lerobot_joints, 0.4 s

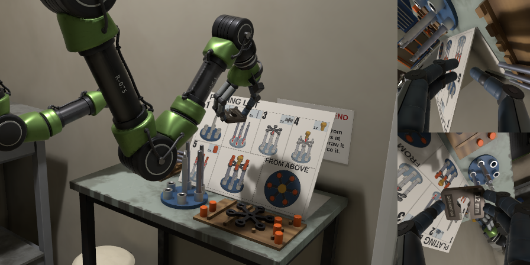R joints 16 17 127 10 -104 -160, 530 -282 1103, 8 30 -95, -92 38 4, 58, tips 0 -38 145, 12 37 146, -12 37 146. L joints -9 5 100 19 -66 -105, 572 -10 945, 14 -87 -47, 69 43 -58, 18, tips 0 18 144, 12 -16 146, -12 -17 146. Torso joints 669. Camera -467 -916 1389, 77 58 -28, 61 -80 3
{"right_j1.pos": 15.5, "right_j2.pos": 17.0, "right_j3.pos": 127.3, "right_j4.pos": 9.6, "right_j5.pos": -103.7, "right_j6.pos": -160.3, "right_grip.pos": 46, "right_thumb_x.pos": 0.0, "right_thumb_y.pos": -37.6, "right_thumb_z.pos": 145.3, "right_index_x.pos": 11.5, "right_index_y.pos": 37.0, "right_index_z.pos": 146.2, "right_middle_x.pos": -11.5, "right_middle_y.pos": 36.9, "right_middle_z.pos": 146.2, "left_j1.pos": -9.4, "left_j2.pos": 5.5, "left_j3.pos": 99.5, "left_j4.pos": 18.6, "left_j5.pos": -66.4, "left_j6.pos": -105.2, "left_grip.pos": 14, "left_thumb_x.pos": 0.0, "left_thumb_y.pos": 18.2, "left_thumb_z.pos": 144.5, "left_index_x.pos": 11.5, "left_index_y.pos": -16.2, "left_index_z.pos": 145.9, "left_middle_x.pos": -11.5, "left_middle_y.pos": -16.8, "left_middle_z.pos": 146.2, "t1.pos": 668.8}

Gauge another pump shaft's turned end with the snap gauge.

{"right_j1.pos": 15.5, "right_j2.pos": 17.0, "right_j3.pos": 127.3, "right_j4.pos": 9.6, "right_j5.pos": -103.8, "right_j6.pos": -160.3, "right_grip.pos": 34, "right_thumb_x.pos": 0.0, "right_thumb_y.pos": -6.5, "right_thumb_z.pos": 137.5, "right_index_x.pos": 11.5, "right_index_y.pos": 10.4, "right_index_z.pos": 139.4, "right_middle_x.pos": -11.5, "right_middle_y.pos": 10.3, "right_middle_z.pos": 139.4, "left_j1.pos": -16.1, "left_j2.pos": 11.7, "left_j3.pos": 98.6, "left_j4.pos": -3.9, "left_j5.pos": -63.7, "left_j6.pos": -131.0, "left_grip.pos": 4, "left_thumb_x.pos": 0.0, "left_thumb_y.pos": 13.8, "left_thumb_z.pos": 143.5, "left_index_x.pos": 11.5, "left_index_y.pos": -13.3, "left_index_z.pos": 145.4, "left_middle_x.pos": -11.5, "left_middle_y.pos": -13.4, "left_middle_z.pos": 145.4, "t1.pos": 668.9}
